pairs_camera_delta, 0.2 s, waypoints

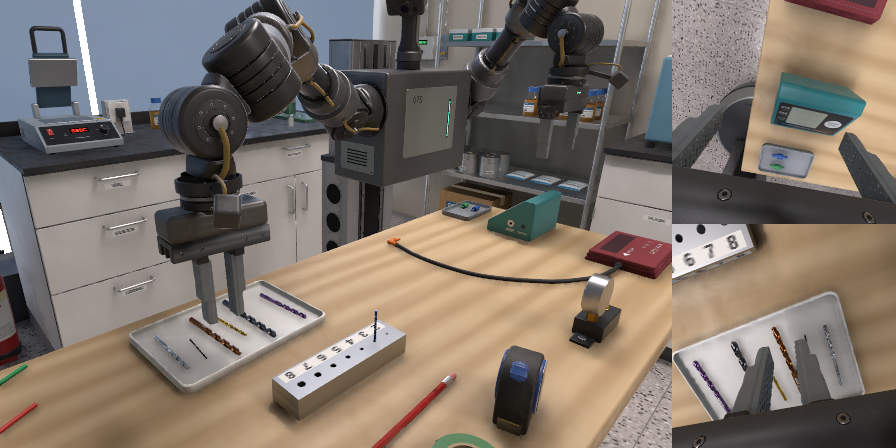R -129 95 534, 3 96 28, -79 20 -58, 22. L 436 -151 922, -1 94 35, -73 23 -65, 110. Camera 1192, 1 -94 -35

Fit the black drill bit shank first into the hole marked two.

R: position x=-19 y=+6 z=-1 rotation rx=+5.8 ry=-2.4 rz=+3.7 | L: position x=+0 y=+0 z=+0
